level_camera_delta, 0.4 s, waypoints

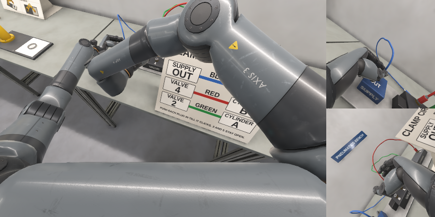R -104 347 503, -16 3 99, 99 -5 16, 43, tips 17 17 123, 26 76 124, 6 76 125, -13 40 67. L -221 474 670, 89 31 34, 33 9 -94, 5, tips 25 -36 124, 24 -57 126, 6 -57 124, -13 -41 63. Base. Head 0 62. Camera 560, 0 88 48, 100 0 0

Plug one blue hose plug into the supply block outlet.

R501504507499500500501t500500500i500500500m500500500r500500500 L501512502498500502495t495492498i499509497m500500500r500500500 B500500500
